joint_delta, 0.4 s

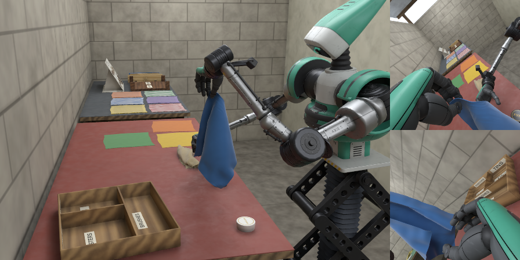R joints 23 55 -37 96 -18 43 163, 467 -120 189, -23 97 8, 97 23 0, 35, tips 15 22 125, 21 71 126, 4 72 126, -13 73 121, -28 74 109. L joints 70 21 -26 87 99 -91 -35, 486 18 402, -1 -42 -91, 3 91 -42, 0, tips 15 -44 122, 22 -57 125, 4 -54 124, -12 -51 122, -27 -52 109. Torso joints 279. Base. Camera 741 1238 641, -15 -95 -28, -99 16 0

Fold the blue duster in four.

R532478477469487538514499t500501500i500500500m500500500r500500500l500500500 L517479498454533460449500t502482492i498514494m500504498r500499500l500500500 B500500500
